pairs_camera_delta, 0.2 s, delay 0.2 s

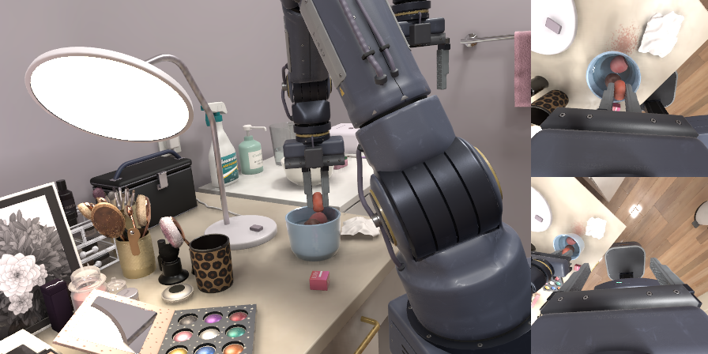R 284 -174 846, 11 96 27, 98 -14 11, 110. L 102 45 851, 10 96 27, 99 -7 -14, 18. Camera 396, -11 -96 -27

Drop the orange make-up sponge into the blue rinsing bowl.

R: position x=+0 y=+0 z=+0 rotation rx=+0.0 ry=+0.0 rz=+0.0 | L: position x=+5 y=+30 z=+11 rotation rx=+0.0 ry=+0.0 rz=+0.0 grip=+18
